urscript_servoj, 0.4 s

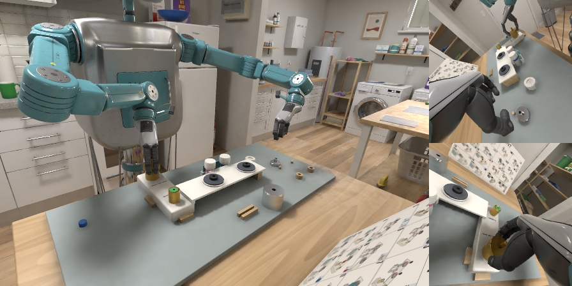R joints 79 23 -108 133 41 -114 143, 335 -114 88, 2 0 -100, 84 -54 2, 42, tips 14 18 124, 25 74 125, 6 76 125. L joints 72 55 -73 72 115 -70 -73, 512 317 122, 0 -2 -100, -18 98 -2, 23, tips 16 -20 107, 17 -73 107, 6 -44 74. Torso joints 373. Base. Camera 898 -439 436, -63 67 -39, 71 70 5
servoj([1.3775, 0.3971, -1.8791, 2.3218, 0.7148, -1.9982, 2.5023]) # right
rq_move(144) # right
set_thumb([0.014, 0.018, 0.124]) # right
set_index([0.025, 0.074, 0.125]) # right
set_middle([0.006, 0.076, 0.125]) # right
servoj([1.2612, 0.9586, -1.2734, 1.2494, 2.0027, -1.2245, -1.2668]) # left
rq_move(193) # left
set_thumb([0.016, -0.020, 0.107]) # left
set_index([0.017, -0.073, 0.107]) # left
set_middle([0.006, -0.044, 0.074]) # left
set_torso([0.373])
set_base([0.000, 0.000, 0.0000])

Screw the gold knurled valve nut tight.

servoj([1.3720, 0.3954, -1.8686, 2.3169, 0.7291, -2.0057, 2.5117]) # right
rq_move(178) # right
set_thumb([0.014, 0.017, 0.124]) # right
set_index([0.025, 0.075, 0.125]) # right
set_middle([0.007, 0.077, 0.125]) # right
servoj([1.2613, 0.9601, -1.2733, 1.2521, 2.0026, -1.2240, -1.2656]) # left
rq_move(192) # left
set_index([0.017, -0.074, 0.107]) # left
